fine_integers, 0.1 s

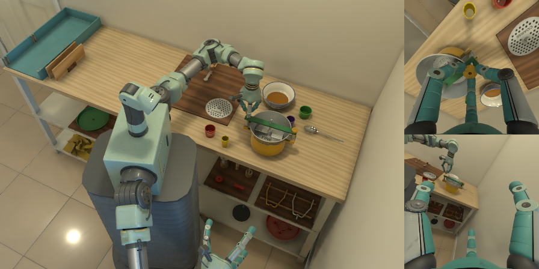R 380 -344 397, 37 92 -10, 93 -37 -4, 142, tips 0 -82 147, 71 41 147, -71 41 147. L 408 340 185, -1 0 -100, -88 47 1, 20, tips 0 16 146, 18 -10 146, -15 -9 146. Base. Camera 358 -790 1421, -9 62 -78, 99 12 -2
37967,-34372,39671,-15829,-10334,-13947,14210,0,-8182,14668,7069,4080,14675,-7069,4079,14675,40789,33971,18532,16090,-26932,-69,2000,0,1573,14570,1795,-1028,14599,-1494,-926,14616,0,0,0

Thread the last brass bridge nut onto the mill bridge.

37950,-34361,39678,-15825,-10339,-13956,14210,0,-8180,14669,7068,4079,14675,-7068,4079,14675,40652,34201,17427,17473,-26046,-79,485,100,873,14270,395,-328,13899,-385,-418,14108,5,3,4
